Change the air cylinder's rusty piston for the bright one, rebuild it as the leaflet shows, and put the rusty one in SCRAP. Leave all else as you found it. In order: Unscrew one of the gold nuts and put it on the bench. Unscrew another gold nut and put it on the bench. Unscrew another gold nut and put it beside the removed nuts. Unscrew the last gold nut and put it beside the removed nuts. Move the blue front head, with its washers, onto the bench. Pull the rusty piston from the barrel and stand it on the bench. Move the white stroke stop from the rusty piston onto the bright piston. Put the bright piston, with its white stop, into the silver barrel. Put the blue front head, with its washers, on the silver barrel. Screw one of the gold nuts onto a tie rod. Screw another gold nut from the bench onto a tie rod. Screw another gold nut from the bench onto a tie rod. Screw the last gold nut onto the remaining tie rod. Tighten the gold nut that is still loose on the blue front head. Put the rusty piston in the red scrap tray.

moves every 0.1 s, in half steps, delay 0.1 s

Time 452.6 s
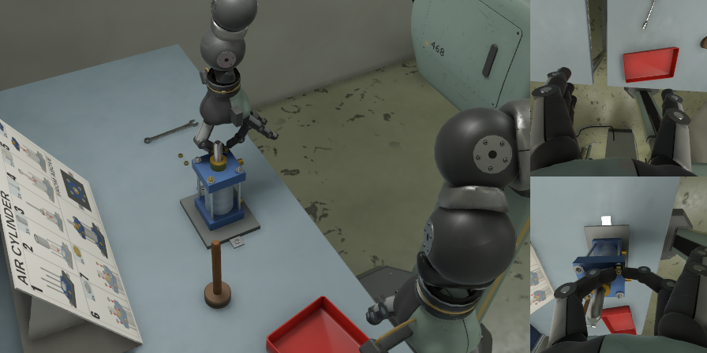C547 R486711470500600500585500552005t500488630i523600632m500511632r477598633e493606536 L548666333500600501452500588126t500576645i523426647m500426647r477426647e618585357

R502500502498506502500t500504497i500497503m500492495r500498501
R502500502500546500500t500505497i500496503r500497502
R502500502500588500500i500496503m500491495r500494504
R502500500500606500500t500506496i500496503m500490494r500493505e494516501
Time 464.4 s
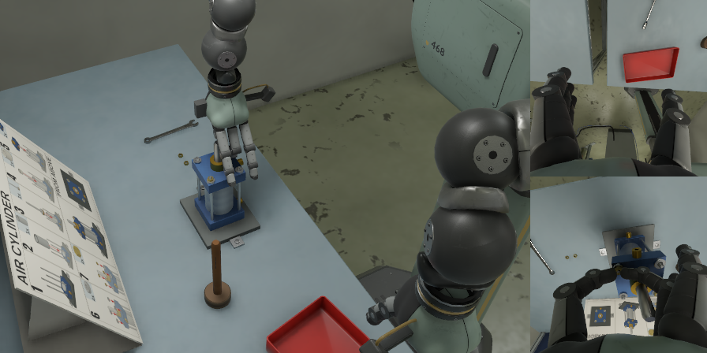C547 R486711470500600499542500409004t500488629i523583642m500510631r477586642e490614540 L548666333500600501452500588126t500576645i523426647m500426647r477426647e618585357

hold
Rt500506497m500490495r500501499
R500500502500498500500t500502499i500501500m500497499r500499501
R500500502500488500500t500499500i500502499m500501500e501494494
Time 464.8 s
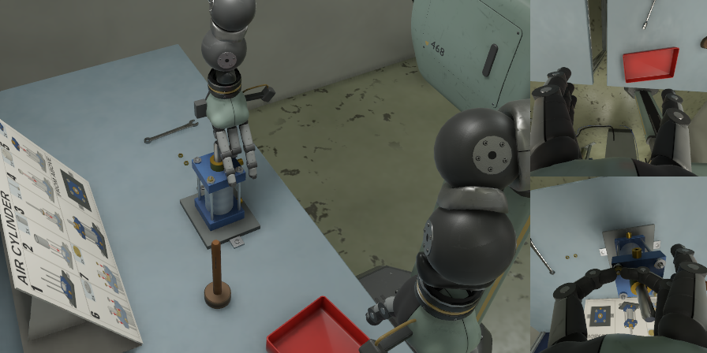C547 R486711470500600500542500409004t500488629i523579644m500510631r477587641e490614539 L548666333500600501452500588126t500576645i523426647m500426647r477426647e618585357

R500500502500450500500
R502500502500412500500t500498500m500501500
R502500502500394502500m500502500e504484493
R502500502498392502500m500501500
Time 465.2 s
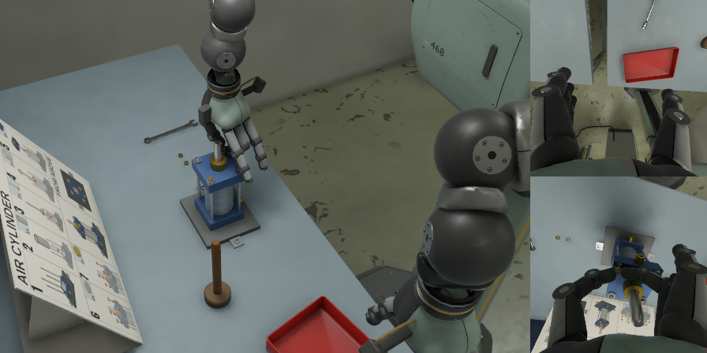C547 R486712470500600500579500438006t500487629i523581644m500511631r477587641e491613539 L548666333500600501452500588126t500576645i523426647m500426647r477426647e618585357

R502498502500392500500
R502498502500390500500e505484487
R502498502500390500500i500505497r500503498
R502498502500398502500i500512493r500509494
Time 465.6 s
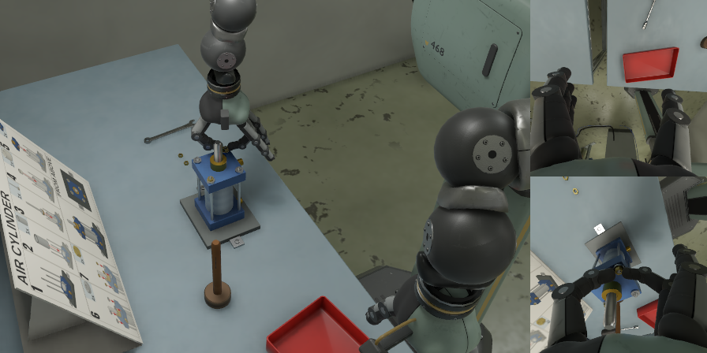C547 R486712470500600500599500517008t500486629i523581643m500512631r477587641e492609537 L548666333500600500452500588126t500576645i523426647m500426647r477426647e618585357

R502500502500436502500r500509494
Ri500508495
hold
hold
